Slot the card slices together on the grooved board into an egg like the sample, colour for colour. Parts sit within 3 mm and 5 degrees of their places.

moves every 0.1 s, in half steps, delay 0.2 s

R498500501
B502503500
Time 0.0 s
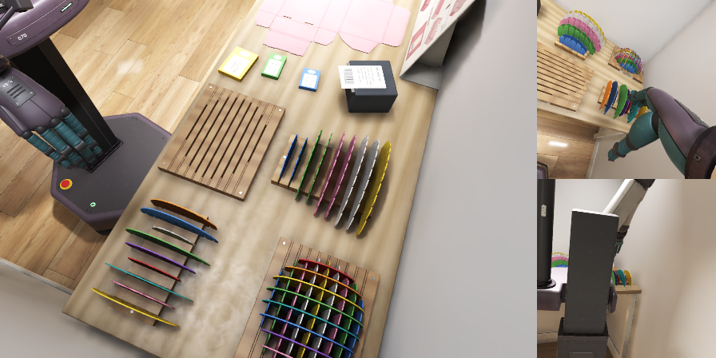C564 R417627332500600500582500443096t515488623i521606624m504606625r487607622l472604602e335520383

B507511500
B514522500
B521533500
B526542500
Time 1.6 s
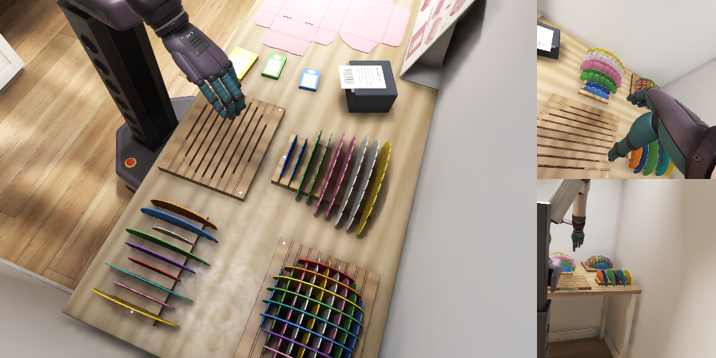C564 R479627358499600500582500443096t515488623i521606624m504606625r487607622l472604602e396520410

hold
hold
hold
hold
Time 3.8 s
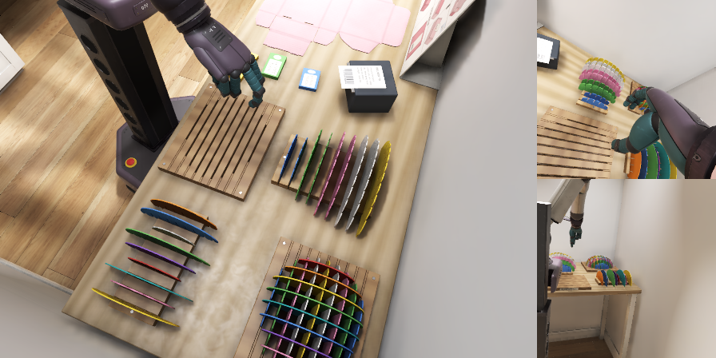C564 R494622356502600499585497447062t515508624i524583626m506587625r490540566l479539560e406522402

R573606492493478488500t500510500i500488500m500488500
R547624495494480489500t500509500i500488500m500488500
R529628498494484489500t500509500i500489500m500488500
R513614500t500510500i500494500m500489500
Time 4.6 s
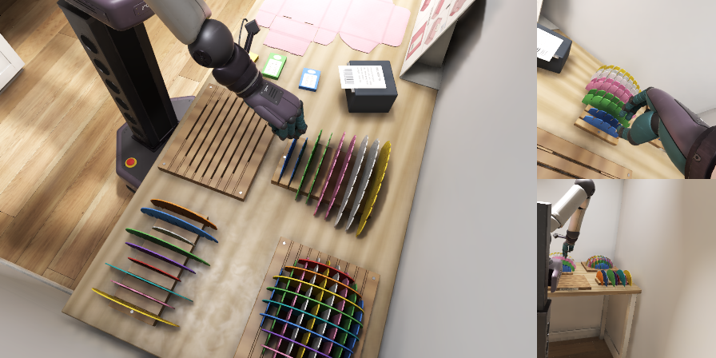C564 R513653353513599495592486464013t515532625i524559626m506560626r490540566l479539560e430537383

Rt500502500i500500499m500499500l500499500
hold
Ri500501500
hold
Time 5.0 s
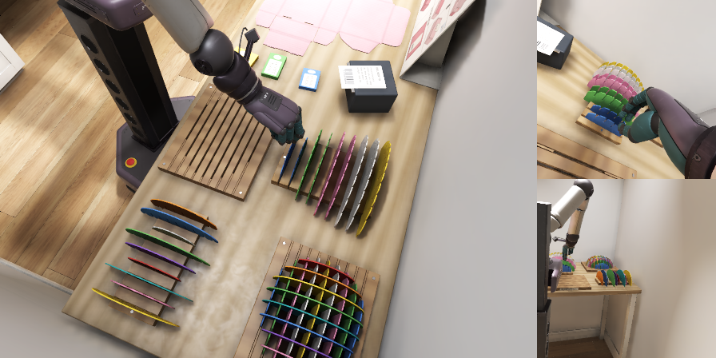C564 R513655353513599495592486463009t515535624i524558625m507558626r490540566l479539560e431537383

Ri500500501l500501500
R496496502
hold
hold
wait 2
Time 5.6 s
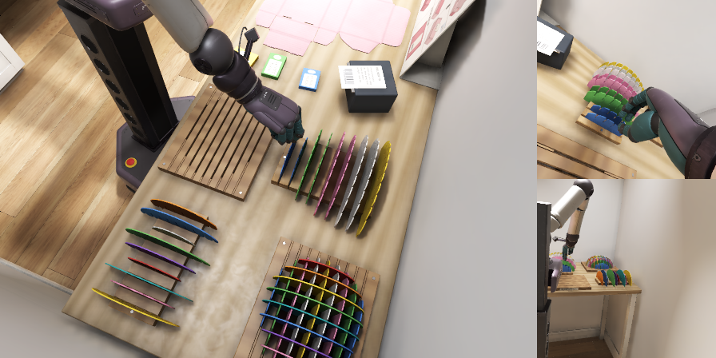C564 R513655353513599495592486463009t515535625i524558626m507559626r490540566l479539560e430537383

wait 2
R507514501
R514530501
R521546500
R521550500498500501500
R516552500
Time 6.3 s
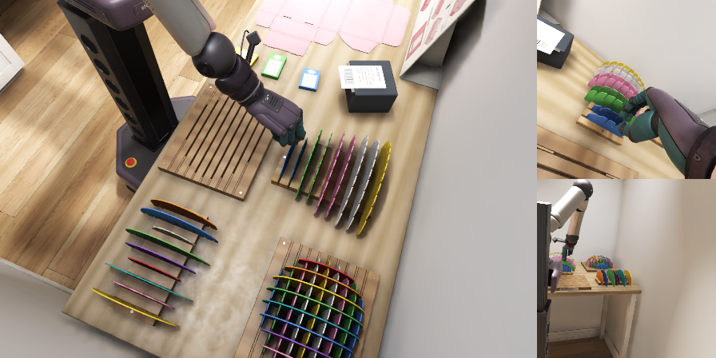C564 R515658353513599495592486464009t515535625i524558626m507559626r490540566l479539560e434539382

R508550502
R501546502
R496536502
R496524500
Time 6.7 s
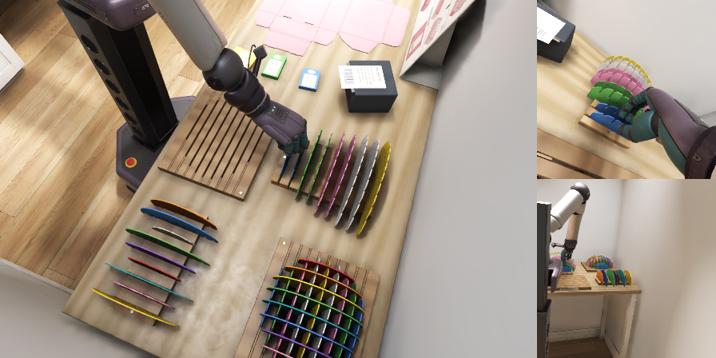C564 R517667353513599495592486464009t515535625i524558626m507559626r490540566l479539560e442544380

hold
hold
Rm500501500
hold
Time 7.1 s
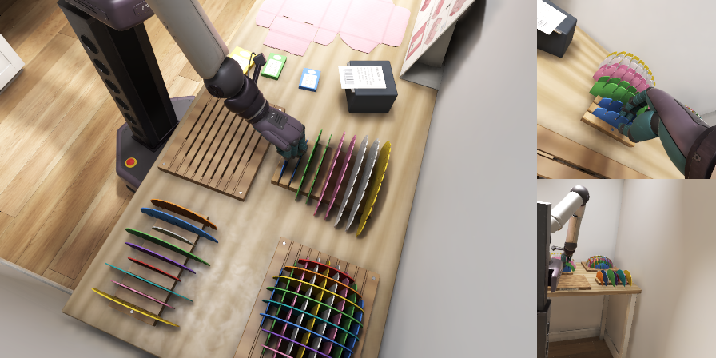C564 R517670353513599494592486464009t515535625i524558626m506558625r490540566l479539560e444546379

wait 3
Rm500502500
hold
hold
Rt500506500i500494500m500497501
hold
Ri500493500m500496501
Rt500505500m500494500
Rt500505498i499496498m500498498
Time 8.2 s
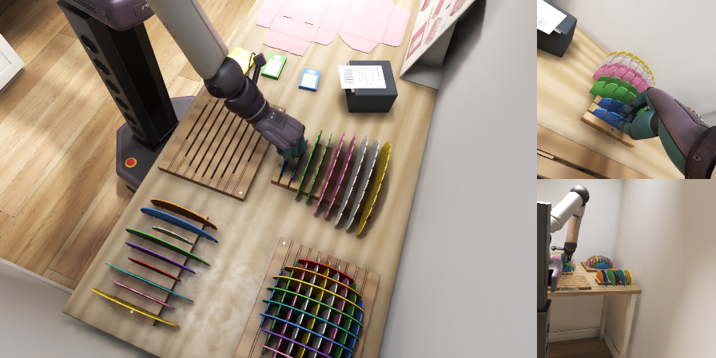C564 R517670353513599494592486464001t515539625i524554626m506555626r490540566l479539560e444546379

Rt501511496i498494497m500496497r500501498l500500498
Rt502517493i498492496m499495496r500500497l501500497
hold
Ri498491496m499494497r500500497l501501497
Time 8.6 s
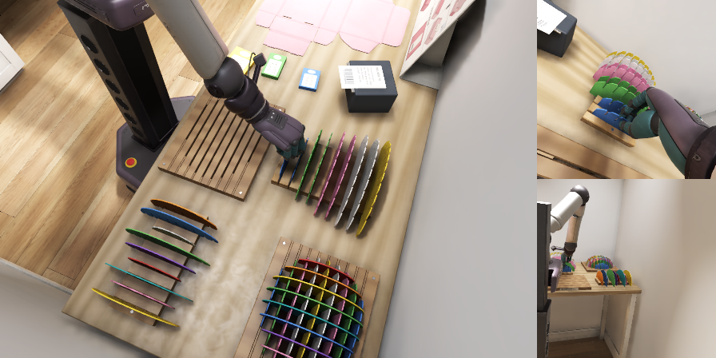C564 R517670353513599494592486464000t515541624i524553626m507554625r490540564l479539558e444546379

Rr500500497
R499492503l500500498
R499464503r500500497l500500498
R496430505
R486396508498500501500r500501497l500501498
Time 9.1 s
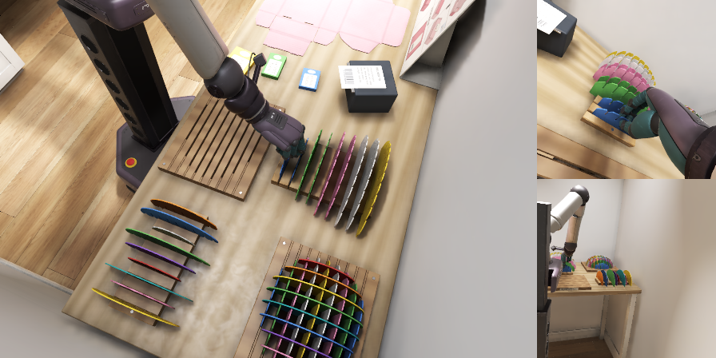C564 R517670353513599494592486464000t515541624i525553625m506554625r490540561l479540555e443545379

R471380518496500500500
R442398536494500501500i497491497r499501498l500501498
R417436552493500504500
R410500556493500504500
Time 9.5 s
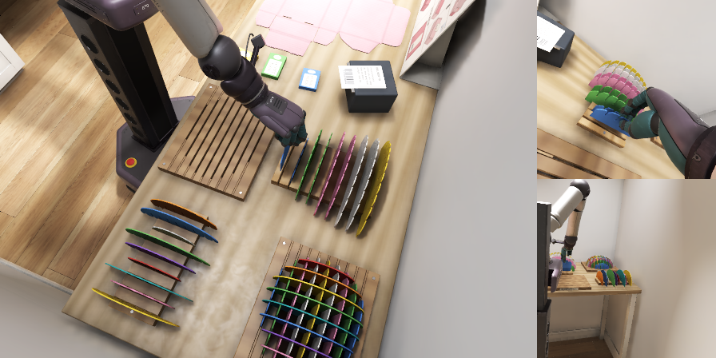C564 R514654354513599493592486464000t515541624i524553625m506554625r491541558l479541553e433533388

R419554549r500501499l500501499
R446584534496500502500
R468584517
R486558508
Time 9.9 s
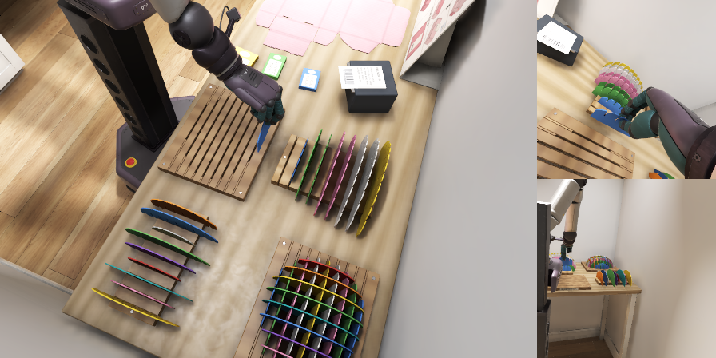C564 R501654363511599489592486464000t515541624i524553626m506554625r490542557l478542551e434529393

R493530504
hold
hold
hold
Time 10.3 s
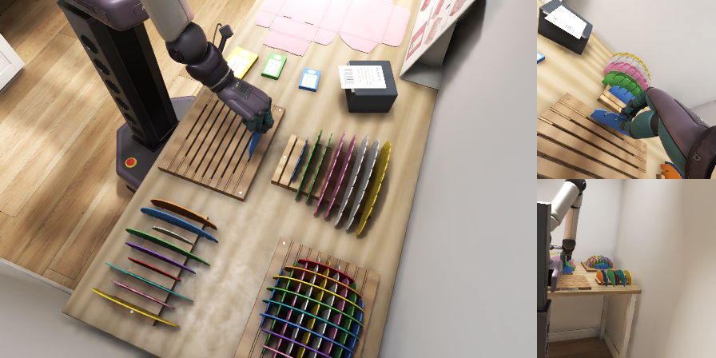C564 R498663364511599489592486464000t515541624i524553626m506554625r490542556l478542551e439533389

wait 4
R499500498501502502500
R499504498505508504500
R501506497
R500510500502506504500
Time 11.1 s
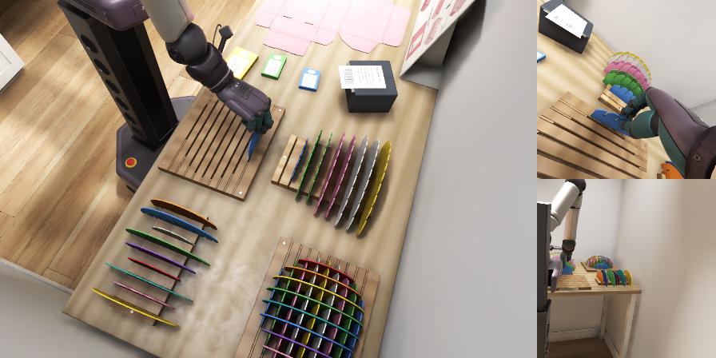C564 R498663364510599489592487464000t515541624i524553626m506554625r490542556l478542551e439533389

R500512500i498490496m500495498r500501499
R499514503496502502500
R499514503
R499510507
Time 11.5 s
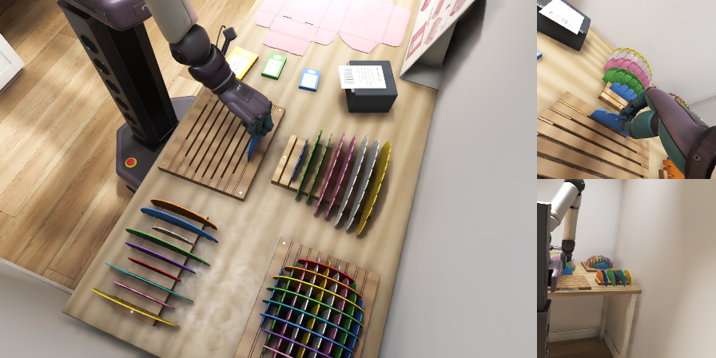C564 R498665364508599490591489460000t515541624i524552626m506554625r490542556l478542551e442534389

R501508511
R501506511502500499500
R500510504506500499500
R497514499510500497500
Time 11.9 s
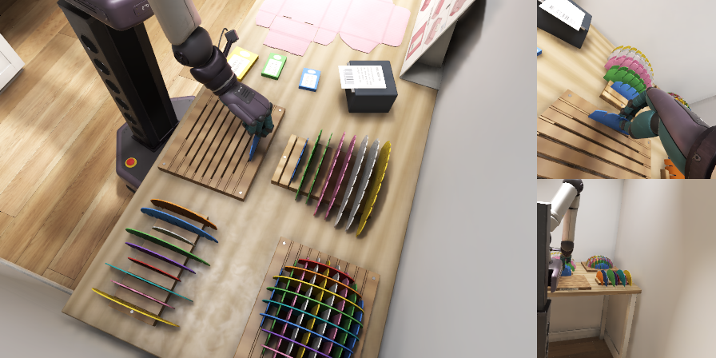C564 R498667365507599489591489460000t515541624i524552626m507555625r490543556l478542551e444535390

R494516494511500496500
R498500501500500500500
hold
hold
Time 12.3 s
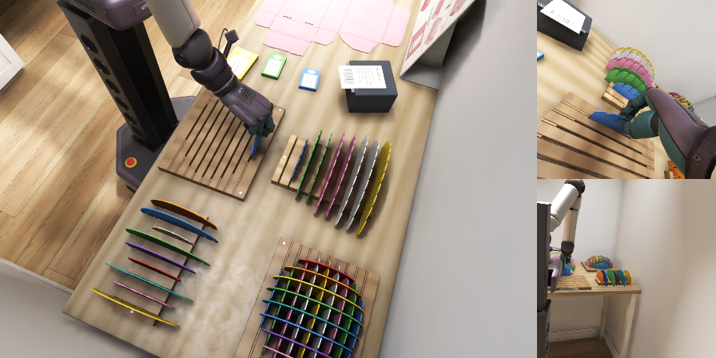C564 R499667365509599493591489460000t515542624i524552626m507555625r490543556l478542551e441536387

hold
hold
Rt503515495m499493497
hold
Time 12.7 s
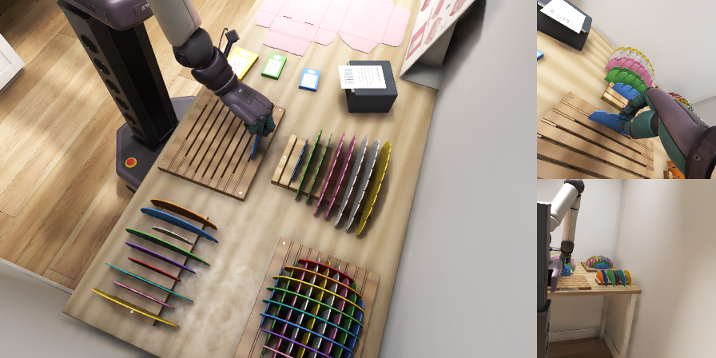C564 R499667365508599491591489460000t515542624i525552626m507555626r490543556l478542551e443535388

hold
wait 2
R498492501
R498484501
R498482501
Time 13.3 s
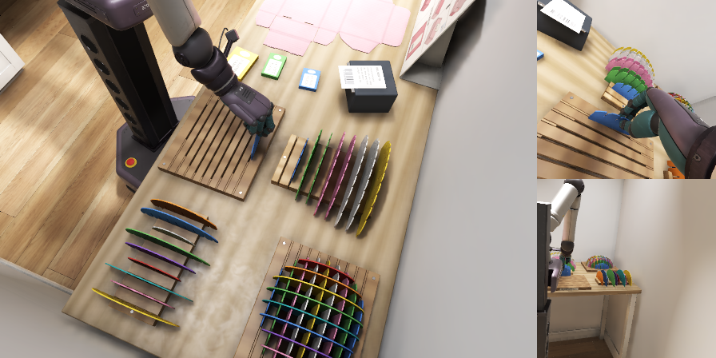C564 R499667365508599491591489460000t515542624i525552626m506555626r490543556l478542551e443535389

hold
hold
hold
Rt504515494
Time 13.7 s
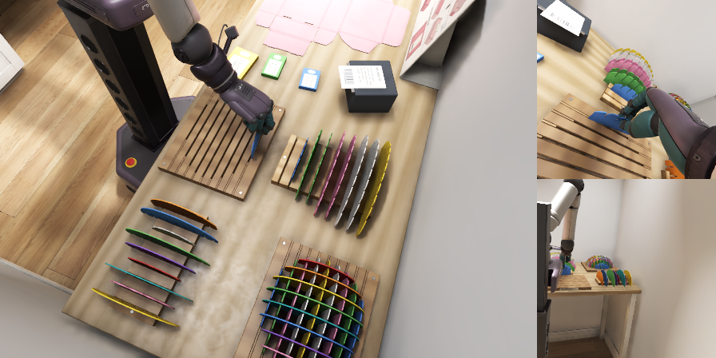C564 R499665365508599491591489460000t515542624i525552626m506555626r490543556l478542551e442534390

hold
hold
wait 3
R497498499497504499500
R494496497493512499500
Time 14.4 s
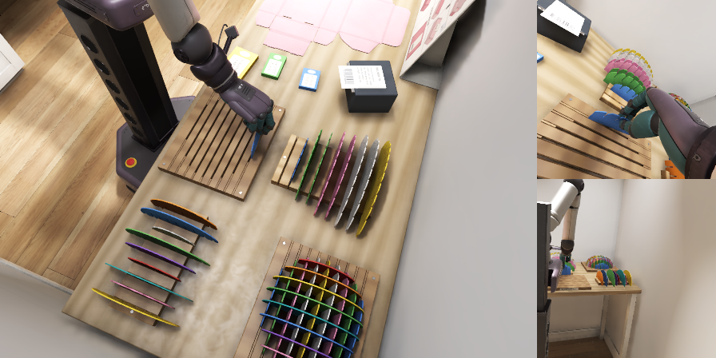C564 R499665365508599491591489460000t515542624i525552626m506555626r490543556l478542551e442533390

R493496495487520498500
R494498497488518500500
R495504498491512500500
R496508500494504501500
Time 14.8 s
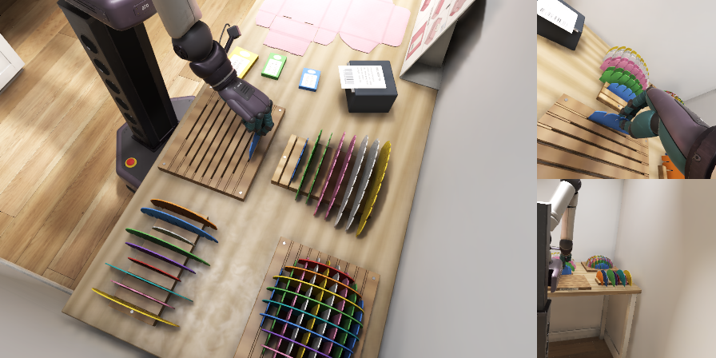C564 R498664364508599486587486453000t515542624i525552626m506555626r490543556l478542551e447533394

R496514502
R497514504496500502500t504515494i496490496m499492496
R501510506498500501500
R503506510
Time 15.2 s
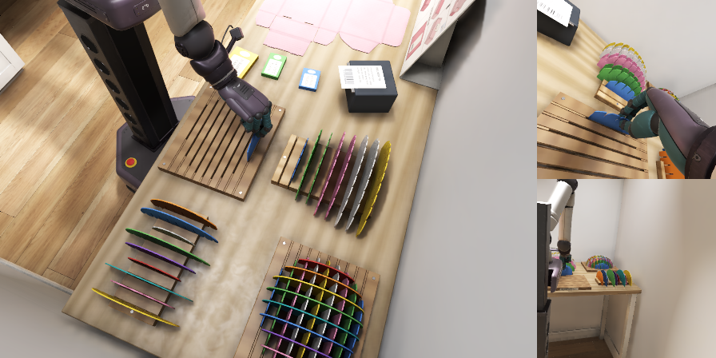C564 R498666364507598483587485452000t515542624i524552626m506555626r490543556l478542551e451534394

R501508511504500498500
R500510504507500496500
R497512499509500495500
R496514493510500497500
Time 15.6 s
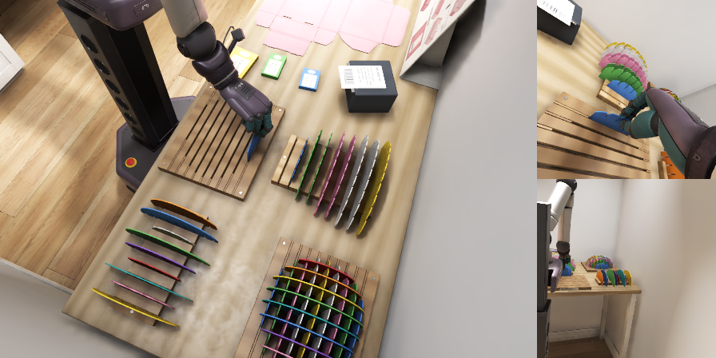C564 R498668365507598484587486452000t514542624i522552626m506555626r490543556l478542551e451535393

R496514493510500497500
R495514491510500497500
R494510494507500496500
R495506496
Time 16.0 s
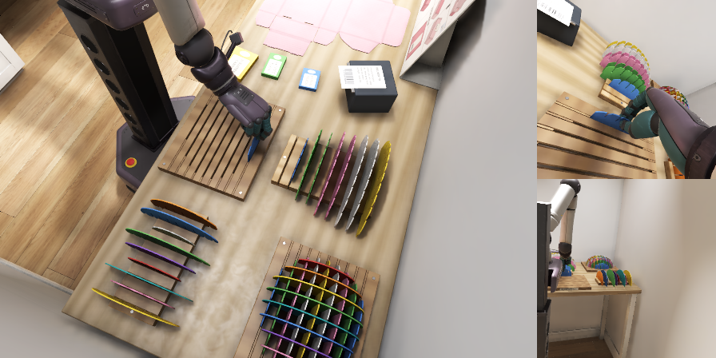C564 R498670364509599489586487451000t514542624i522552626m506555626r490543556l478542551e448537389

hold
hold
hold
R497500499t502508497i500495498m500496498
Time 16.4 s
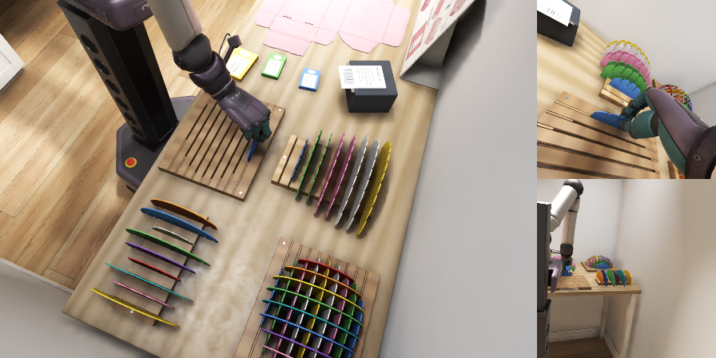C564 R498671364510599491586486451000t514541624i523552626m506555626r490543556l478542551e447538387

Rt500501500i500499500m500499500
Rt500498500i500502500m500502500
Rt500496500i499505500m500504500
Rt500496500i499505500m500505500
hold
Rt500498500i500503500m500501500r500499502l500500502
Ri501501500m500499500r500498506l501498505
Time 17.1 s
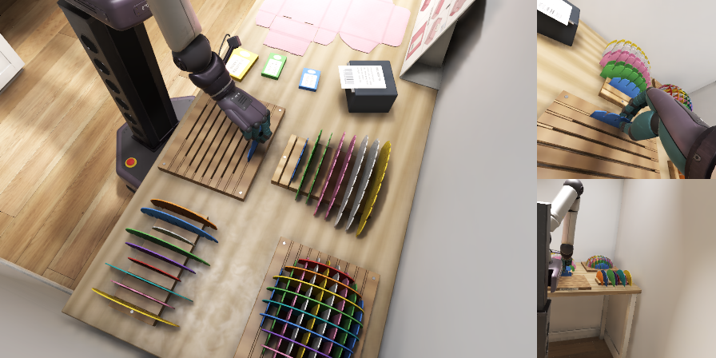C564 R498671364510599491586487451006t514537624i522557626m506559626r490543556l478542551e447538387

R500480500t501499500r500499505l501496505
R502448499t501499500r500499507l501498505
R510410497502498499500i501500499l500500503
R519382494502494499500m501500499r500499504l500500503
